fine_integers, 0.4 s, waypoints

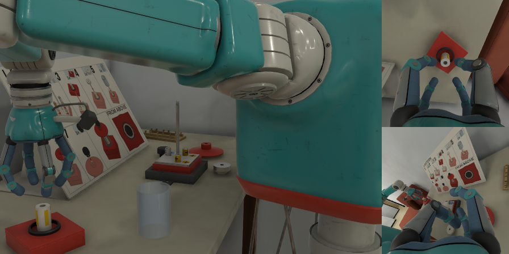R 427 -217 221, 57 80 -17, -10 -14 -99, 6, tips 0 23 85, 20 0 123, 0 43 123, -20 0 123. L 357 388 106, -1 0 -100, -97 26 0, 47, tips 0 30 123, 30 0 123, 0 -30 123, -30 0 123. Base. Camera -231 739 357, 61 -76 -24, -78 -63 0
42690,-21681,22075,-16794,5412,-4547,623,0,2333,8470,1999,0,12323,0,4296,12324,-1998,0,12310,35674,38818,10647,19076,-24900,-39,4702,0,3035,12302,3003,0,12280,0,-3007,12273,-2966,0,12323,0,0,0

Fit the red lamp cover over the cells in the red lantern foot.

42763,-21748,22093,-16863,5363,-4542,678,0,2324,8424,2065,0,12332,0,4312,12277,-2037,0,12382,35674,38818,8147,18932,-25052,8,3747,0,2445,12302,2603,0,12280,0,-2607,12273,-2466,0,12323,-1,0,0
